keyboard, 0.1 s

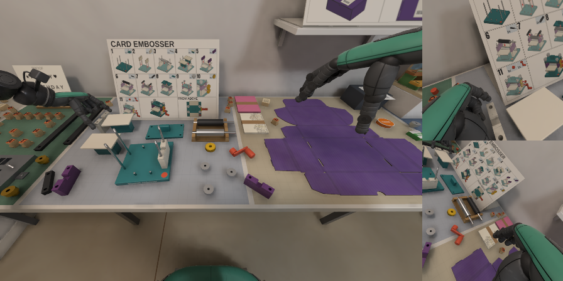R 227 156 231, 0 100 0, -49 0 87, 96, tips 15 -12 123, 21 106 124, 4 106 125, -13 107 122, -28 104 102. L -427 333 443, 43 90 -3, -6 -1 -100, 64, tips 15 7 124, 15 -100 125, 6 -44 74, -10 -40 66, -22 -39 60. Base. Head 0 32. Camera 385, 0 72 69, 100 0 0

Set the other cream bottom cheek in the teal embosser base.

L> x5 thumb 0 -7 0 index 0 6 0
